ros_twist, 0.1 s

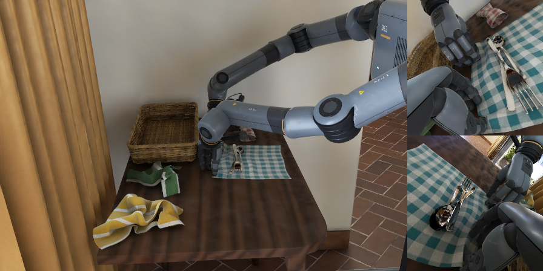R 578 -274 17, 1 0 -100, 18 98 1, 30, tips 17 23 124, 26 70 124, 6 68 125, -15 69 121. L 607 -116 17, 1 0 -100, -14 99 0, 24, tips 16 -26 124, 25 -66 125, 6 -66 125, -14 -67 121. Base. Camera 646 1064 648, -1 -92 -40, -100 3 -4

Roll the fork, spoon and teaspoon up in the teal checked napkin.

right_twist: {linear: {x: 0.003, y: 0.017, z: 0.001}, angular: {x: 0.00, y: 0.00, z: 0.00}}
right_gripper: {position: 0.021}
right_thumb: {thumb_x: -0.004, thumb_y: 0.010, thumb_z: 0.001}
right_index: {index_x: -0.002, index_y: -0.016, index_z: 0.005}
right_middle: {middle_x: 0.000, middle_y: -0.019, middle_z: 0.000}
right_ring: {ring_x: 0.002, ring_y: -0.021, ring_z: 0.000}
left_twist: {linear: {x: 0.003, y: -0.007, z: -0.004}, angular: {x: 0.00, y: 0.00, z: 0.00}}
left_gripper: {position: 0.013}
left_thumb: {thumb_x: 0.002, thumb_y: -0.017, thumb_z: -0.004}
left_index: {index_x: -0.002, index_y: 0.021, index_z: 0.000}
left_middle: {middle_x: 0.000, middle_y: 0.019, middle_z: 0.000}
left_ring: {ring_x: 0.002, ring_y: 0.021, ring_z: 0.000}
cmd_vel: {linear: {x: 0.000, y: 0.000}, angular: {z: 0.00}}
